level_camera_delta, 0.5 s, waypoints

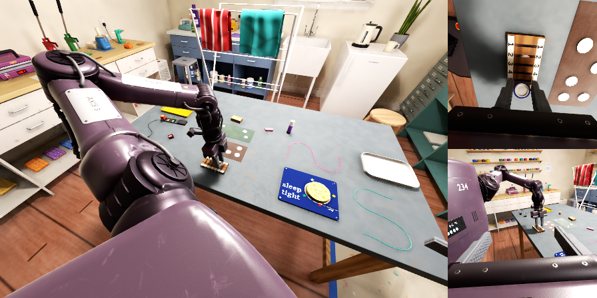R 279 271 16, -76 7 65, 65 -1 76, 110. L -19 514 425, 16 99 -7, 40 0 92, 30. Camera 553, 0 72 70, 100 0 0

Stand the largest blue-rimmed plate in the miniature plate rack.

R500500500 L496503500494500488499
